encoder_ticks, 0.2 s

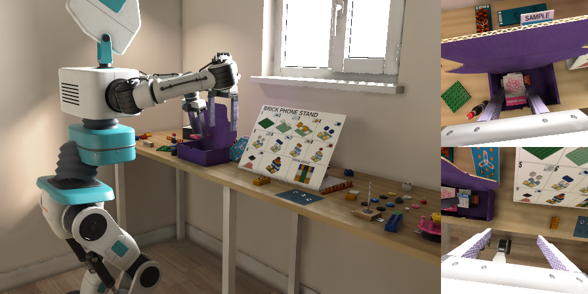R joints 109 43 -94 97 -75 97 -125, 466 -208 199, 0 0 -100, 0 -100 0, 128. L joints 91 17 -86 88 77 -90 70, 535 40 120, 25 1 -97, 1 -100 -1, 54. Torso joints 275. Base. Camera -599 -1511 480, 62 76 -21, 78 -63 1
3288,2538,976,3154,1193,3152,620,128,3086,2244,1070,3044,2927,1024,2848,54,275,0,0,2048

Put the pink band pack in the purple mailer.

3288,2538,977,3153,1193,3151,620,128,3072,2245,1064,3047,2910,1040,2853,51,275,0,0,2048
